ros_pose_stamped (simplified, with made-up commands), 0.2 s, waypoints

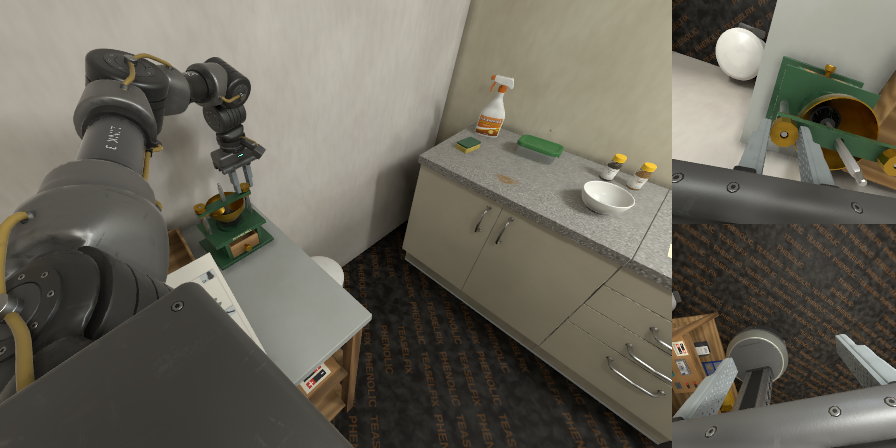R 517 -366 1165, 0 0 -100, 0 -100 0, 110. L 452 712 1007, 0 1 -100, -100 0 0, 29. Base. Head 42 44. Camera 112 55 1525, 53 48 -70, 67 -74 0
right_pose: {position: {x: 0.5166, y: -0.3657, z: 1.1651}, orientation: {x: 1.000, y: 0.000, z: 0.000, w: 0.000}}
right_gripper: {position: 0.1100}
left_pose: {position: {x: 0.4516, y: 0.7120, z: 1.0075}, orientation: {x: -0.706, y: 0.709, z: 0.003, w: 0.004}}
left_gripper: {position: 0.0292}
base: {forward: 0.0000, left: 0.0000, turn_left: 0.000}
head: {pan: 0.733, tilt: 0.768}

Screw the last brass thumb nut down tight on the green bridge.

right_pose: {position: {x: 0.5163, y: -0.3658, z: 1.1651}, orientation: {x: 1.000, y: 0.000, z: 0.000, w: 0.000}}
left_pose: {position: {x: 0.4503, y: 0.7109, z: 1.0062}, orientation: {x: -0.506, y: 0.863, z: 0.002, w: 0.000}}
left_gripper: {position: 0.0210}
